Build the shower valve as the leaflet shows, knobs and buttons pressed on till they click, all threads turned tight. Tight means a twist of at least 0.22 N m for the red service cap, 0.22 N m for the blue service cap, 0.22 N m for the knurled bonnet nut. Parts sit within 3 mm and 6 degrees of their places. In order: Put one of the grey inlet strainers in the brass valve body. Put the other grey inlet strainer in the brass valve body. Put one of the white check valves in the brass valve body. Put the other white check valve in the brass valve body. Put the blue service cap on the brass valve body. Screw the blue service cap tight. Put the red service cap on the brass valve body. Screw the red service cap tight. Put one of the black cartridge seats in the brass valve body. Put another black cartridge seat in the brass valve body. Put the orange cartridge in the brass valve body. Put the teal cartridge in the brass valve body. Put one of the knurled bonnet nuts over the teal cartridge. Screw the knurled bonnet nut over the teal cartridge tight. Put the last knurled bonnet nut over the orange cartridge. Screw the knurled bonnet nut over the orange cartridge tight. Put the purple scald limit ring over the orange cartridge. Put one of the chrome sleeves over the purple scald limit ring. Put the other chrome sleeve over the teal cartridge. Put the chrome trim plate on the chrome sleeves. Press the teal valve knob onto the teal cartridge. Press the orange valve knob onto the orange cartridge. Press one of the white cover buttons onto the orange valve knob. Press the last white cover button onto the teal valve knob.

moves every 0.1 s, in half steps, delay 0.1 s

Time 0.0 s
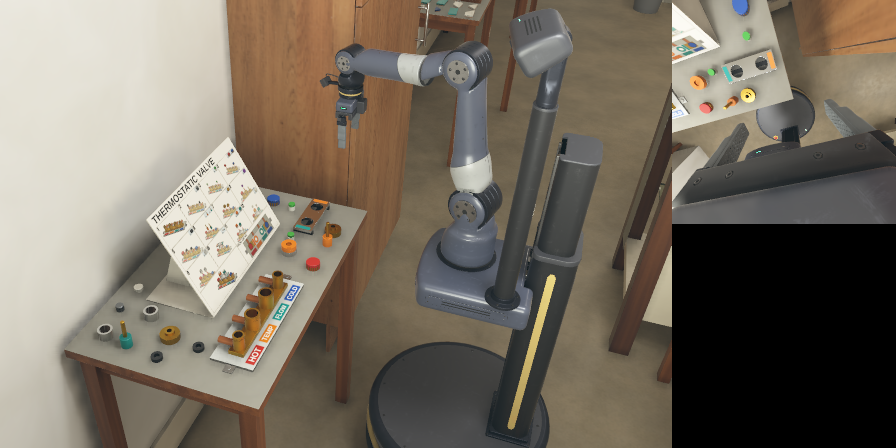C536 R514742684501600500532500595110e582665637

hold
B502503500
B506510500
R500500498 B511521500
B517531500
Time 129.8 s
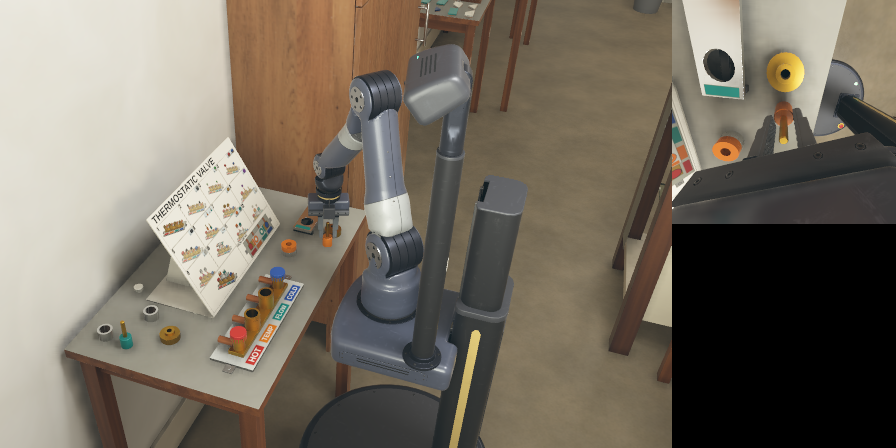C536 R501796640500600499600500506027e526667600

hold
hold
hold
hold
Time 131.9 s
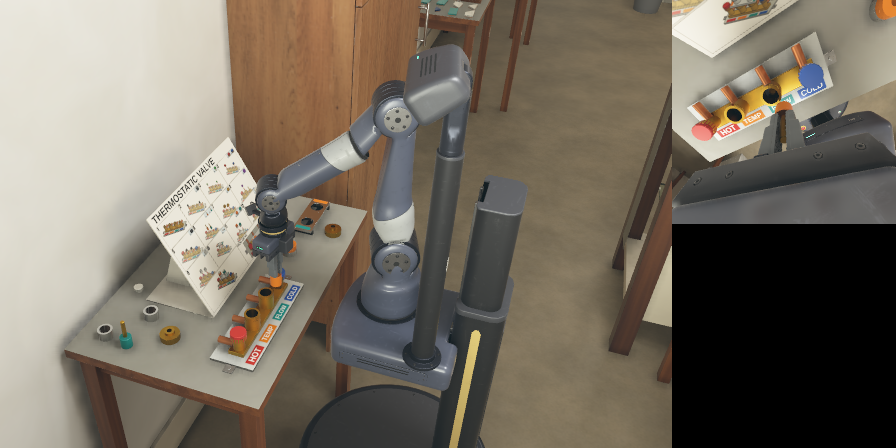C536 R470775573502600501549498587009e535663575

R444516417498462502500
R460518439498474502500
R475516463498484500500
R490508485498492500500
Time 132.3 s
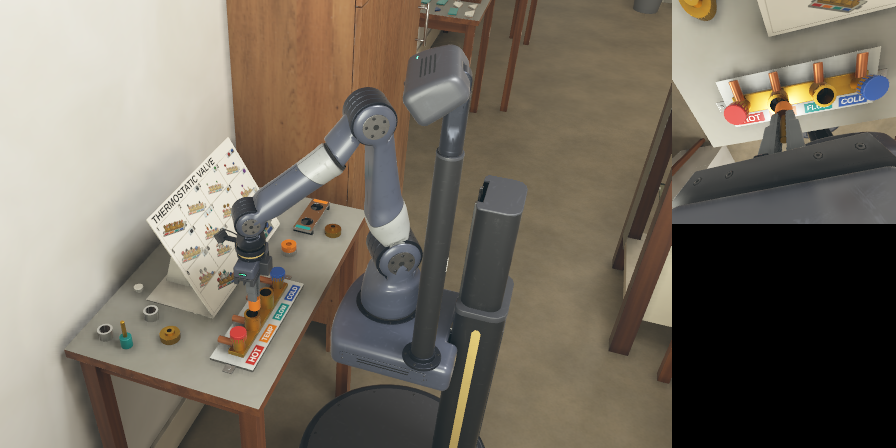C536 R459778555501600501523499597009e521665570

hold
hold
hold
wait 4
R501504504
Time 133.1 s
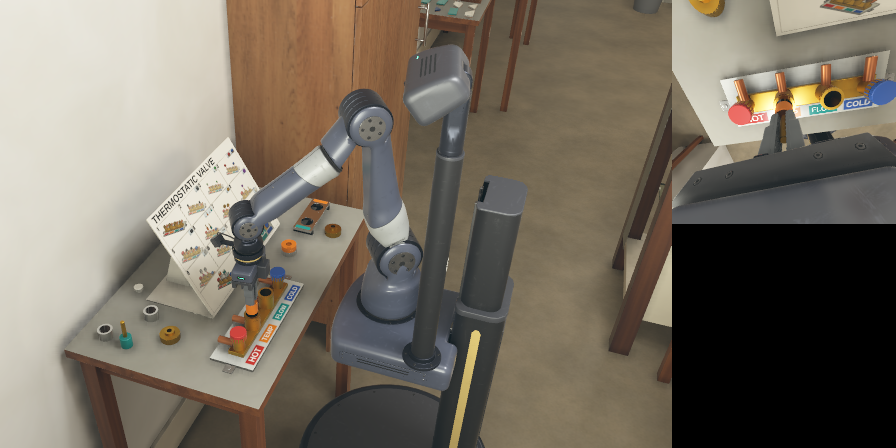C536 R457779553501600500520500598009e519665569

R501508504
R500510502
R500510502
R500506502
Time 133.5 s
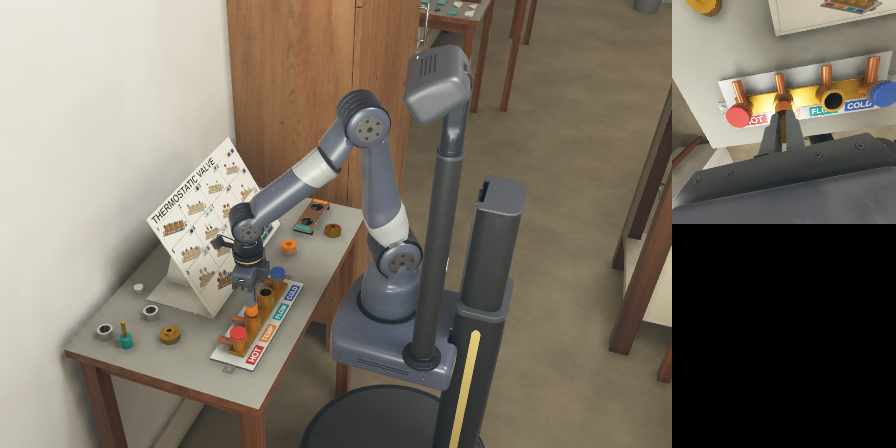C536 R457781553501600500520500598009e518666569

hold
hold
R502510502
R502522502
R502530502
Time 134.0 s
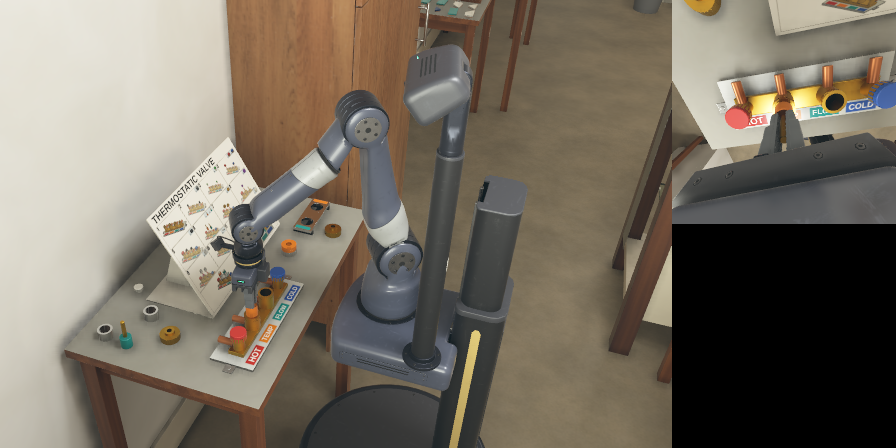C536 R457782553501600500520500598009e517666569

R502532502
R502534502
R502534502
R502524502
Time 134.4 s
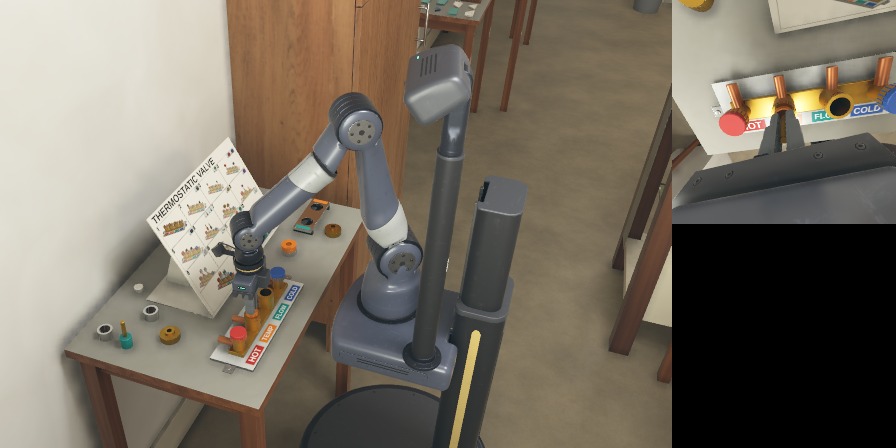C536 R457787553501600500520500598009e513667568

hold
R502508502
R502502502
hold
R502500502
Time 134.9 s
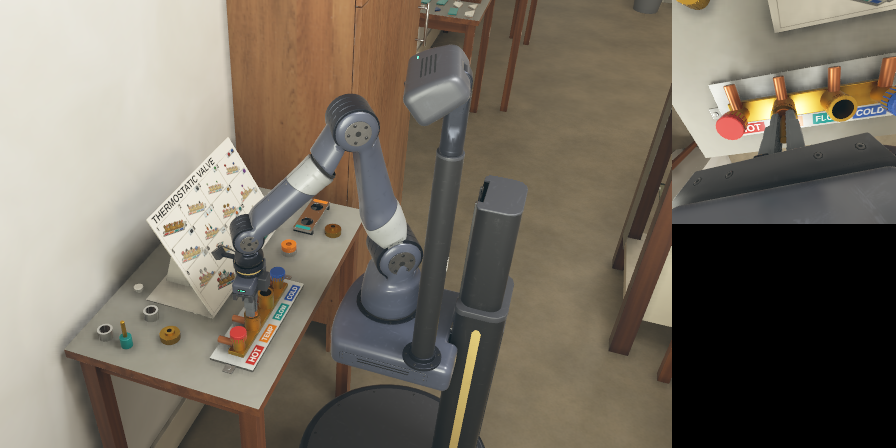C536 R457789553501600500520500598009e512667568

hold
hold
R502500502500500500519
hold
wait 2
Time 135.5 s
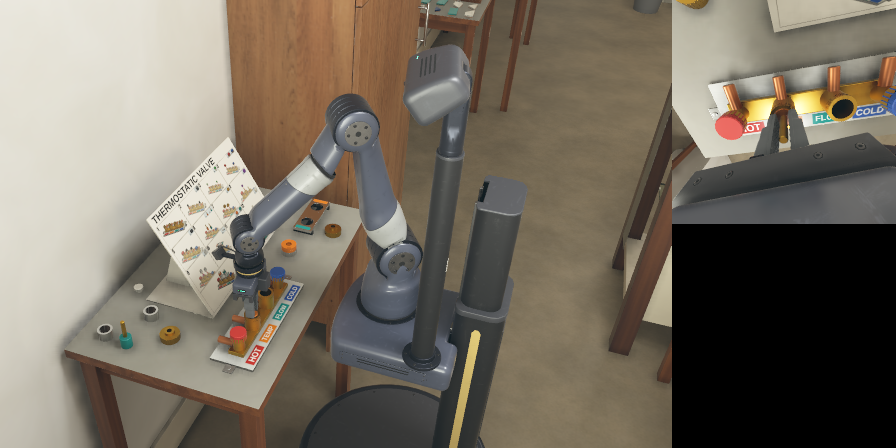C536 R457789553501600500520500598020e512667568

hold
hold
R500480502
R500446502
